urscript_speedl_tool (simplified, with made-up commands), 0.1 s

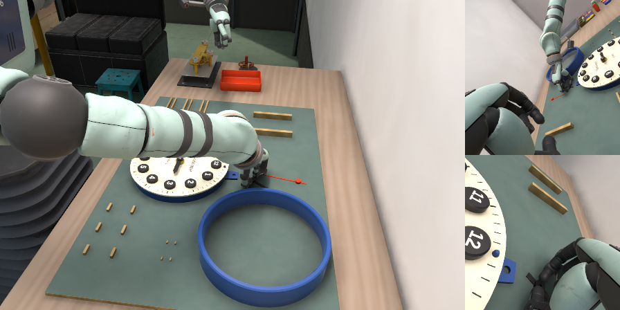R 59 514 588, 1 100 1, 62 -2 79, 3, tips 15 28 90, 15 49 91, 5 37 54. L -18 348 917, 10 95 -29, -34 30 89, 10, tips 14 -23 90, 15 -55 92, 5 -36 62. Base. Camera 520, 2 60 80, 100 -3 0

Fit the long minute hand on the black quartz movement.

right: speedl(in_tool([-0.002, 0.001, -0.017, 0.00, 0.00, 0.00]), a=5)
right: rq_move(255)
right: set_thumb([0.000, 0.000, 0.000])
right: set_index([0.000, 0.000, 0.000])
right: set_middle([0.000, 0.000, 0.000])
left: speedl(in_tool([0.000, 0.000, 0.000, 0.00, 0.00, 0.00]), a=5)
left: rq_move(224)
left: set_thumb([0.000, 0.000, 0.000])
left: set_index([0.000, 0.000, 0.000])
left: set_middle([0.000, 0.000, 0.000])
set_base([0.000, 0.000, 0.00])
